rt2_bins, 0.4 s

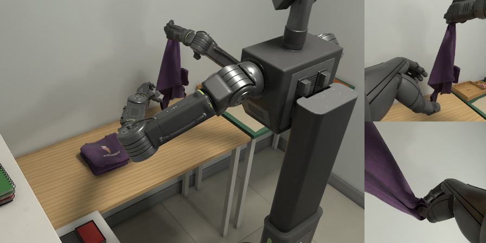R 648 13 540, 85 -52 1, 52 85 -1, 0, tips 15 37 103, 16 50 106, 3 47 105, -10 41 102, -23 43 92. L 500 194 361, 14 -81 -57, -93 8 -35, 56, tips 12 -5 104, 18 -74 105, 3 -73 105, -10 -74 102, -23 -76 91. Base. Camera -595 901 1181, 64 -49 -59, -59 -81 3

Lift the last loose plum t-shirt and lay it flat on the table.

0 128 130 129 125 122 120 255 128 128 128 128 128 128 128 128 128 128 128 128 128 128 128 124 121 126 119 139 149 79 128 128 128 128 128 128 128 128 128 128 128 128 128 128 128 128 128 128
